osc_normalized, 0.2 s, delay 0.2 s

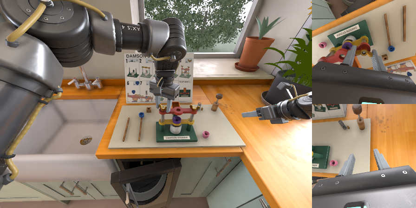R 509 -435 159, 65 14 -74, 22 -98 1, 52. L 525 -38 187, 0 0 -100, 55 84 0, 42. Base. Camera 137 -2 510, 79 -1 -62, -1 -100 0

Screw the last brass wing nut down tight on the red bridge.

[0.000, 0.000, 0.000, 0.000, 0.000, 0.000, 0.05, 0.001, 0.007, 0.000, -0.002, -0.001, 0.005, 0.35, 0.000, 0.000, 0.000]
